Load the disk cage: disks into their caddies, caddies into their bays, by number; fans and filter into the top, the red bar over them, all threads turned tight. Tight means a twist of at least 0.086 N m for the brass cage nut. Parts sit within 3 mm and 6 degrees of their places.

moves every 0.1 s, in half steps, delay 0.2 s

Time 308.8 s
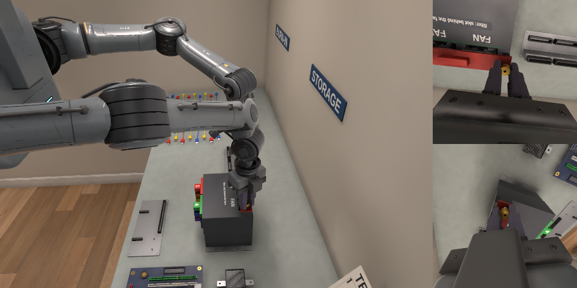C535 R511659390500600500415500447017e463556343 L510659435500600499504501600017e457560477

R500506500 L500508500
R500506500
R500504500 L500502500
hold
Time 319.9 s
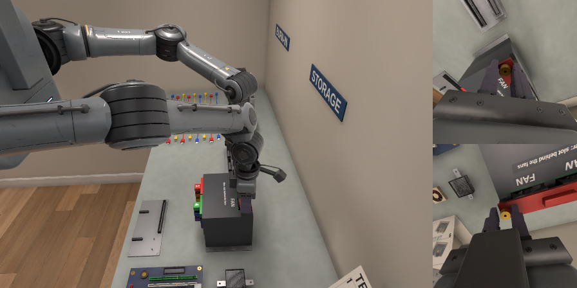C535 R511661389500600500489500599025e463556343 L510661435500600500589500454025e456564477

R500500500500386500500e500498500 L500500500500386500500e498514501
R500500502500386500500e500498502 L500502502500386502500
R500500500500388500500e500500498 L500500500500388500500e498508500
R500500500500388500500e502500500 L500500500500388500500
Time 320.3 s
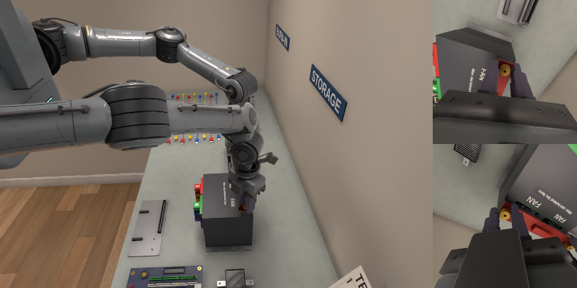C535 R511661389500600500417500557025e463556343 L510661435500600500593500537025e456567477

R500500500500388500500e500498498 L500500500500388500500e500498498
R500500500500394500489e500498500 L500500500500394500489
R500500500500434500500 L500498498500434500500
R500500500
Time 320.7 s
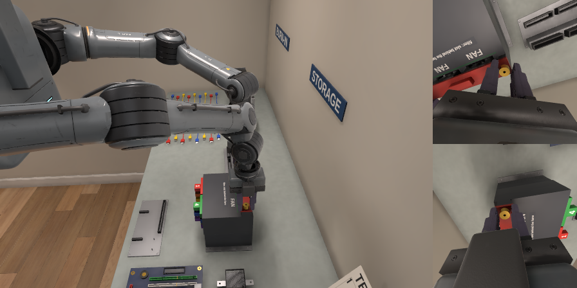C535 R511661389500600500403500477025e463556343 L510661435500600500535500594025e456567477

hold
R500500500500500500500 L500498500500500500500
hold
R500500500500508500500 L500498500500508500495
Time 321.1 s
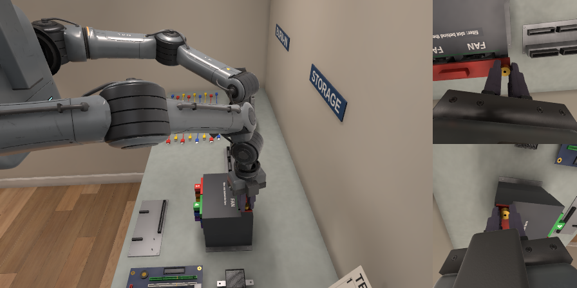C535 R511661389500600500405500468017e463556343 L510661435500600500526500597017e456568477

R500500500500548500495 L500498500500548500500
R500500500500590500500 L502498500500590500500e508468494
R500500500500608500500 L500498500500608500500e508456494
R500500500502612500500 L500500500500612500500
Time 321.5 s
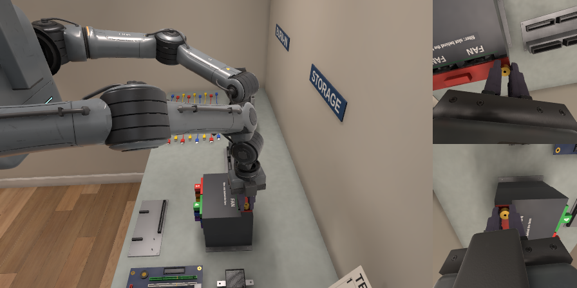C535 R511661389500600500400500502017e463558343 L510661435500600500558500582017e456565477

R500500500502614500500 L500498500500614500500e506468491
R498500500500612500500 L500498500500614500500
R498500500500612500500 L500498500500612500500
R498500500500614500500e499516498 L500500500500612500500
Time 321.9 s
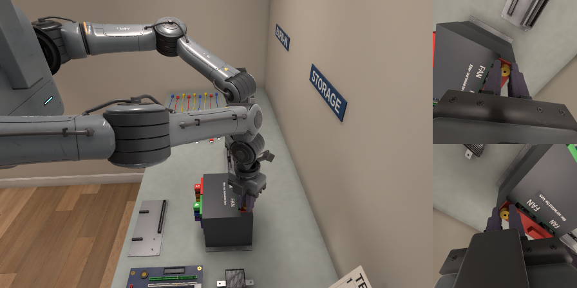C535 R511661389501600500436500577017e463564341 L510661435500600500600500510017e458558475

R498500500501612502500e500504498 L500500500500612500500
R498500500501612502500e500498500 L500498500500612500500
R498500500500614500500 L500498500500614500500e504482493
R498500500500612500500e502500500 L500500500500614500500e498496501
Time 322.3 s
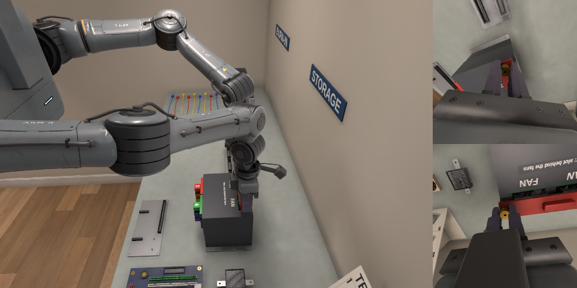C535 R511661389500600500516500599017e463566341 L510661435500600500573500432017e459553472

R498500501500612500500e501494502 L500498500500612500500e499502504
R498500501500612500500e500496502 L500498500500612500500e497498503
R500500502500614500500e499502504 L500498500500612500500e502496499
R500500502502614500500e502502500 L500500500500614500500e499498504
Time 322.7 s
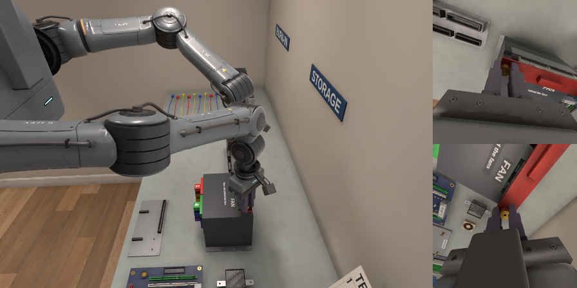C535 R511661389501600500585500553017e463566341 L510661435500600500496500400017e459552472

R500500502502612500500e500500498 L500498500498614500500e497498503
R500500502502612500500e500500498 L500498500498612500500e497498503
R500500502500614500500e500502502 L500500500500612500500e502498500
R500500502500614500500e500502502 L500500500500614500500e500502502
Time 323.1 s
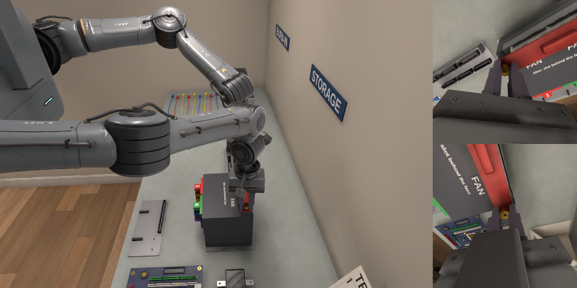C535 R511661389500600500595500470017e462566341 L510661435500600500422500437017e459552472

R500500502502612500500e502500500 L500500500500614500500e497500503
R500500502502604500500e502500500 L500498502500604500500e498496501
R500500500502566500500 L500498502500564500500
L500498500500524500500
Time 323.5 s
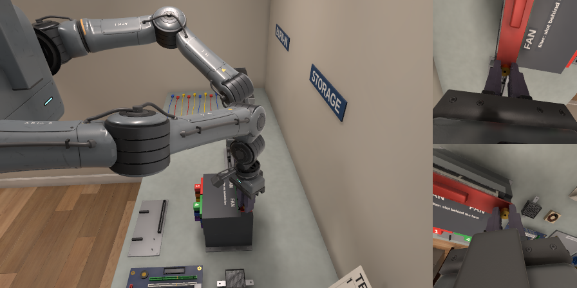C535 R511661389500600500542500409017e462566341 L510661435500600500401500516017e459552472

R500500500500504500500
hold
hold
hold
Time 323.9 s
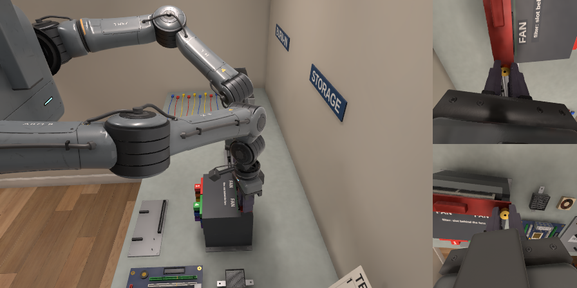C535 R511661389500600500532500405017e462567340 L510661435500600500403500526017e459551472

hold
L500498502
hold
hold
R500500500500500500510 L500498502500500500510
R500500500500500500508 L500498502500500500508
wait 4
R500500500500474500500 L500500500500474500500
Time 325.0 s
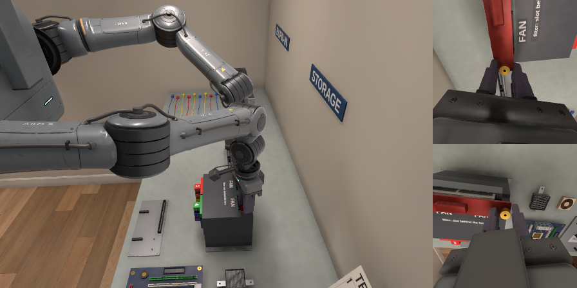C535 R511661389500600500532500405025e462567340 L510661436500600500403500526025e459551472

R500500500500428500500 L500500500500428500500
R500500502500398500500 L500500500500398500500
R500500502500388500500e502470509 L500500500500390500500
R500500500500388500500 L500500500500388500500
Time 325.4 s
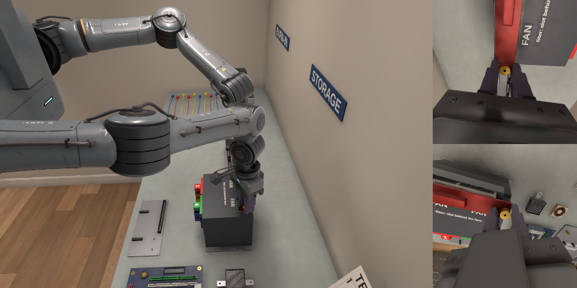C535 R511661389500600500563500422025e463564341 L510661436500600500400500491025e458555474

R502498499500388500500 L500500500500386500500
R500500500500386500500 L500502498500386500500
R500500500500386500500 L500502500500388500500
R500500500500388500500e499490504 L500500500500388500500
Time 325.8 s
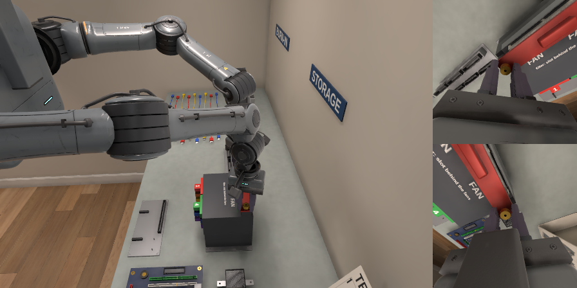C535 R511661389500600500600500497025e463558343 L510661435500600500442500419025e457561476

R500498500500388500500e500498498 L500500500500388500500e498510501
R500500500500388498500e501500494 L500500500500388500500
R500500500500388498500e500494498 L500498498500388500500e502498499
R500500500500388500500e500496502 L500500500500386502500e500496498
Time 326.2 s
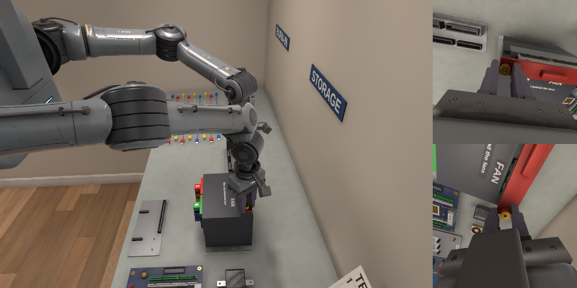C535 R511661389500600500568500573025e463557343 L510661436500600500523500403025e456565477

R502498500500386500500e500502502 L500500500500386500500e502498500
R500500500500386500500e500504500 L500500500500388500500e502500500
R498500500500388500500e500500500 L500500500500388500500e502502499
R500500500500388500500e500498500 L500500500500386500500e500498498
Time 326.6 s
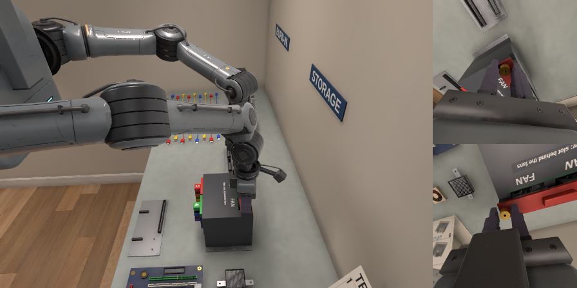C535 R511661389500600500489500599025e463556343 L510661435500600500589500454025e456564477

R500500500500388500500e500496502 L500500500500386500500
R500500500500388500500e500500500 L500500500500388500500e500500500
R500500500500386500500e500502500 L500500500500388502500
R500500500500386500500e499504498 L500498498500388500500
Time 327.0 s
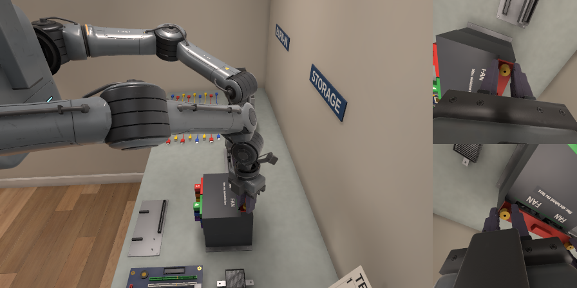C535 R511661389500600500418500557025e463556343 L510661435500600500593500537025e456564477

R500500500500388500500e500502500 L500500500500386500500
R500500500500414500489 L500502502500412500489e500508500
R502500500500458500500 L500502502500458500500
hold
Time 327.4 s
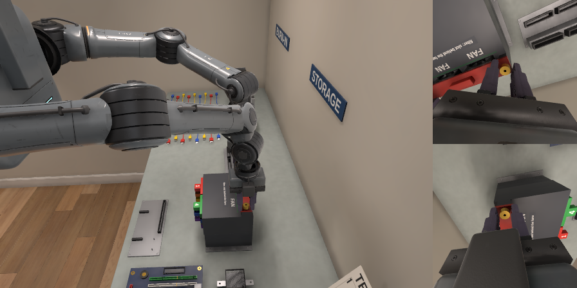C535 R511661389500600500404500472025e463556343 L510661436500600500530500595025e456567477

hold
R498500501500500500500
hold
R500500502500526500500 L500500500500526500495
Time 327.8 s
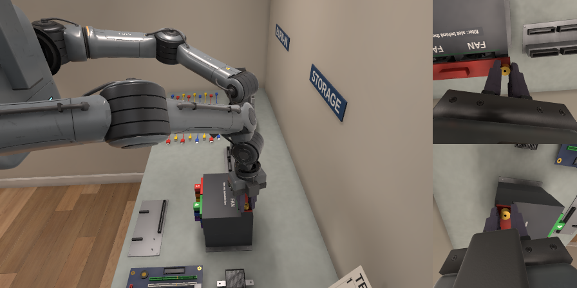C535 R511661389500600500405500468017e463556344 L510661435500600500526500597017e456567477

R500500502500570500495 L500500500500570500500e508474494
R500500502500602500500 L500500500500602500500
R500500502502612500500 L500500500500612500500e506462491
R500500502502614500500 L500500500500612500500
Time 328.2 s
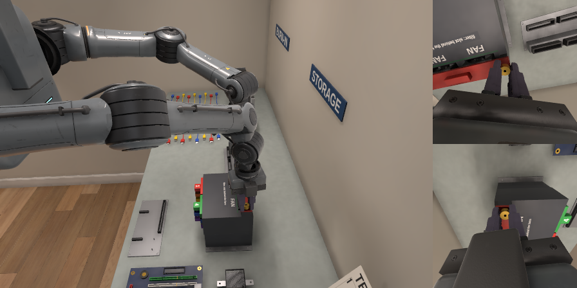C535 R511661389500600499400500501017e463559343 L510661435500600500557500582017e457563477

R500500502500614500500 L500500502500612500500
R500500502500614500500 L500500502500614500500
R500500500500614500500 L500500502500614498500
R500500500500614500500e497510495 L500500500500612498500
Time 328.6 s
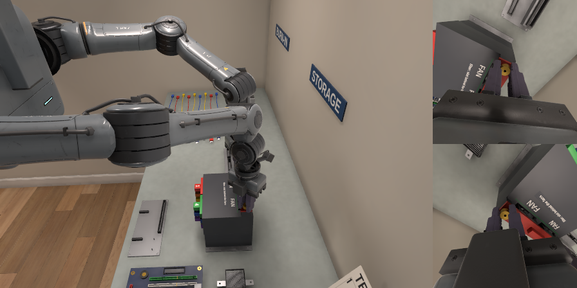C535 R511661389500600500436500576017e463565341 L510661435500600499599500510017e458557475

R500500500500614500500e499500498 L500500502500612500500
R500500500500614500500e499498498 L500500502502614500500
R500500500500612500500e500498498 L500500502502612499500e503494495
R500500500500612500500e499502496 L500500502500612498500e501506504
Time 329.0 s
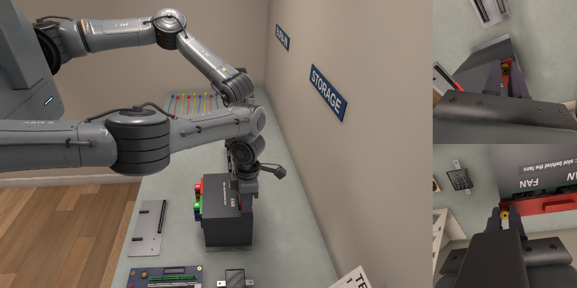C535 R511661389500600500516500599017e462566341 L510661435500600499573500431017e459551472

R500500500500614500500e499502498 L500500502500614500500e501506504
R500500500500614500500e499498498 L500500500500614500500e502502500
R500500500500612500500e500498498 L500500500500612500500e500502502
R500500500500614500500e500502498 L500500500500612500500e500500502
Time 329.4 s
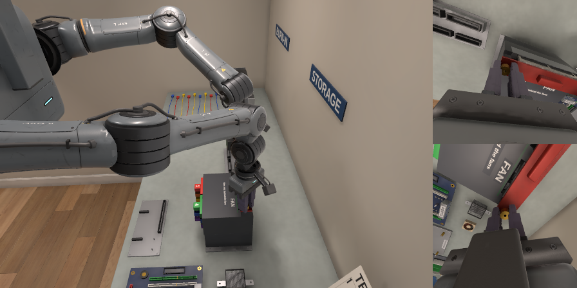C535 R511661389500600500585500552017e462566341 L510661435500600500496500400017e459552472

R500500500500614500500e500502498 L500500500500612500500e502496499
R500500500500614500500e500498500 L500500500500614500500e500498500
R500500500500612500500e500498500 L500500500500614500500e500504502
R500500500500612500500e500502500 L500500500500612500500e500502502
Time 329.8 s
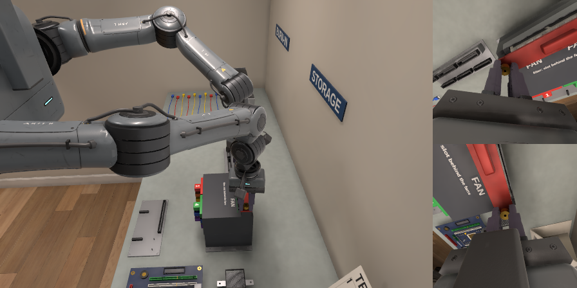C535 R511661389500600500595500470017e462566341 L510661435500600500422500438017e459552472

R500500500500612500500e500502500 L500500500500612500500e500496498
R500500500500588500500 L500500500500588500500
R500500500500542500500 L500500500500542500500
hold
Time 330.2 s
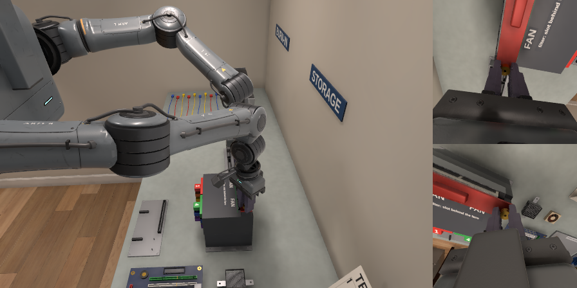C535 R511661389500600500542500409017e462567341 L510661435500600500401500516017e459551472

L500500500500502500500
R500500500500500500500
hold
hold
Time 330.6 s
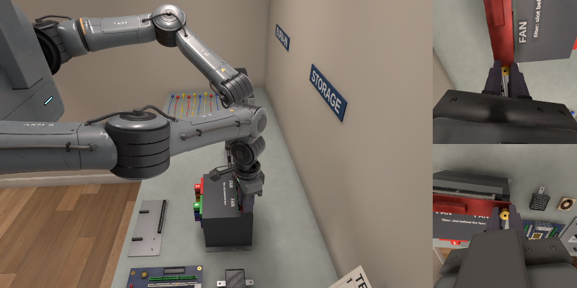C535 R511661389500600500533500405017e462567341 L510661435500600500404500526017e459551472

hold
hold
L500502500
hold
hold
R500500500500500500510 L500502500500500500510
R500500500500500500508 L500502500500500500508
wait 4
R500500500500474500500e502486500 L500500500500474500500
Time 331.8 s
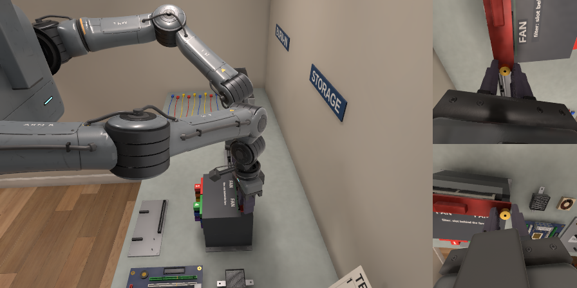C535 R511661389500600500532500405025e462567341 L510661435500600500403500526025e459551471

R500500502500430500500 L500500500500428500500
R498500500500398500500 L500500502500398500500
R498500500500388500500 L500500502500388500500
R500500498500388500500 L500500498500388500500
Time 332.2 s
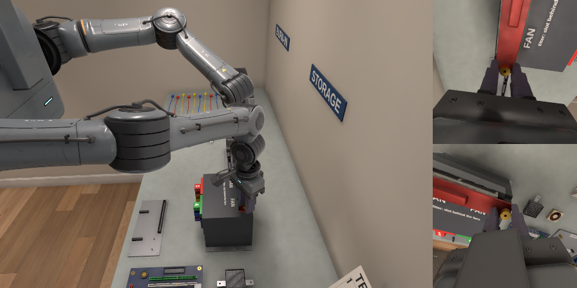C535 R511661390500600500571500430025e463564341 L510661436500600500402500480025e458554474

R500498500500388500500e500466508 L500500500500388500500
R500500500500388500500 L500500500500388500500
R500500500500388500500 L500500500500386500500
R500500500500388500500e499492504 L500500500500388500500
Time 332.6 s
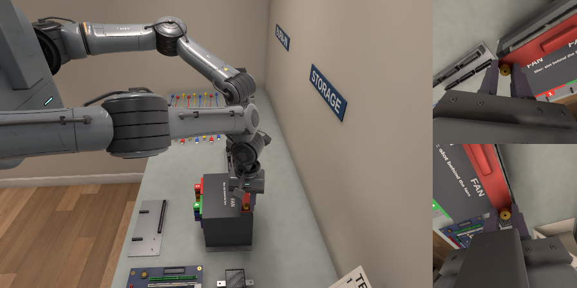C535 R511661389500600500600500508025e463557343 L510661435500600500450500413025e457561476

R500498500500388500500e502504500 L500500500500388500500
R500502500500386500500e498504500 L500500500500386500500
R500500500500386498500e501498496 L500500500500386500500
R500500500500388498500e500500498 L500500500500388500500e500506502
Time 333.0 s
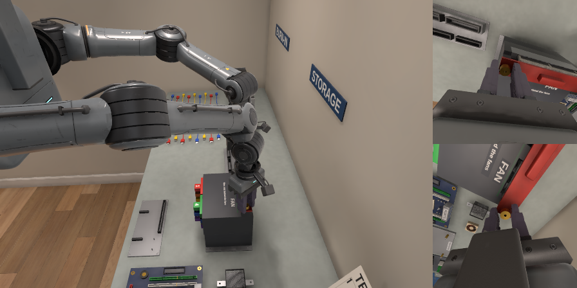C535 R511661389500600500560500580025e463557343 L510661435500600500533500406025e456566477

R500500500500388500500e500502500 L498500500500388502500
R500500500500388500500e500500502 L500500500500388500500e502502499
R500500500500386500500e500498500 L500502500500386500500e503500497
R500500500500386500500e500498500 L500500498500388500500e503494497
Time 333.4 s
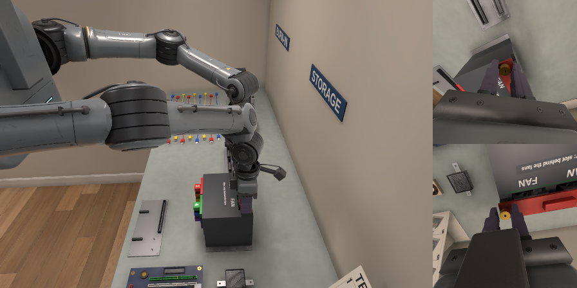C535 R511661389500600500479500598025e463556343 L510661436500600500593500463025e456568477

R500500500500388500500e500500500 L500500500500388500500e500498500
R500500500500388500500e500500500 L500498500500386500500e500500500
R500500500500386500500e500500500 L498500500500386500500e500502500
R500500500500386500500e500500500 L500500500500388500500e500502500
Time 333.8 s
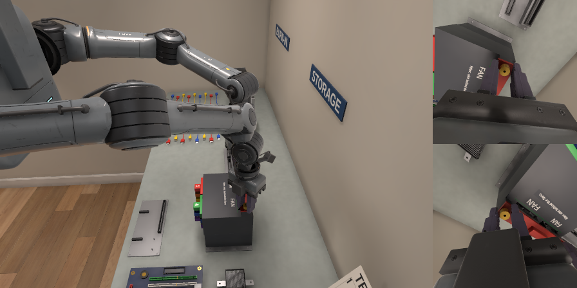C535 R511661389500600500412500548025e463556343 L510661435500600500589500546025e456567477

R500500500500386500500e500500500 L500500500500388500500e500498500
R500500500500412500489 L500500500500412500489
R500498500500460500500 L500500500500458500500e498498501
R500500500500490500500
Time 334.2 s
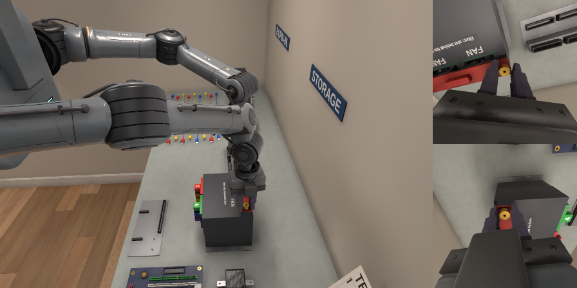C535 R511661389500600500404500472025e463556343 L510661435500600500530500595025e456568477

hold
hold
hold
R500500500500526500500 L500500500500526500500
